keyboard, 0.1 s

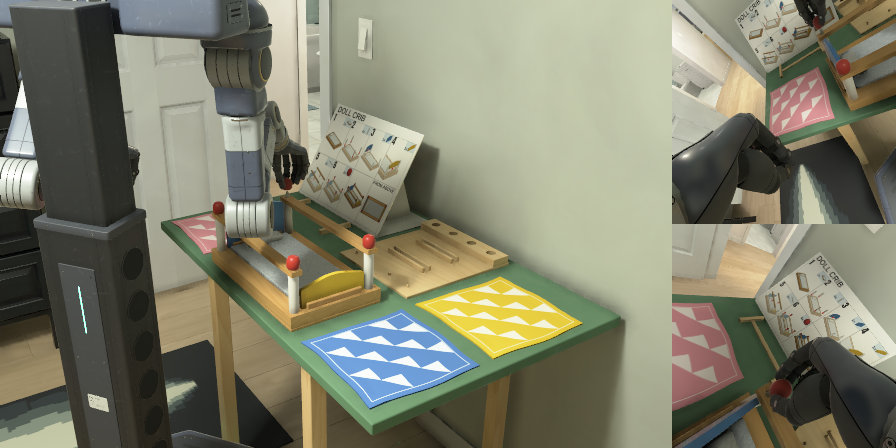R -132 603 1678, 3 100 7, 38 -7 92, 19, tips 15 30 124, 21 63 126, 4 64 125, -12 58 122, -28 61 109. L -505 582 1585, 0 100 0, -66 0 -75, 0, tips 13 -42 123, 22 -49 125, 3 -50 125, -13 -51 121, -28 -53 109. Base. Camera 783, 0 40 92, 100 0 0

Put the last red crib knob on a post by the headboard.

R> d1 f1 w1 x15
